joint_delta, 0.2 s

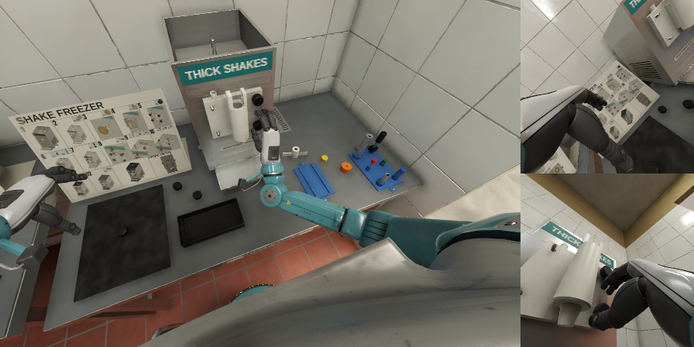R joints 23 20 -47 85 -107 -68 142, 569 -176 958, 100 0 0, 1 -34 94, 47, tips 14 10 125, 24 72 125, 7 71 125. L joints 35 81 -44 140 24 -53 65, 448 280 968, 31 -5 -95, -94 16 -31, 96, tips 15 12 123, 21 -106 124, 4 -106 125. Torso joints 300. Base. Camera 139 -25 1344, 53 -20 -82, -35 -94 0

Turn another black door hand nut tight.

R497512508526510510488484t505511499i500500500 L500499500501499499500500 B500500500
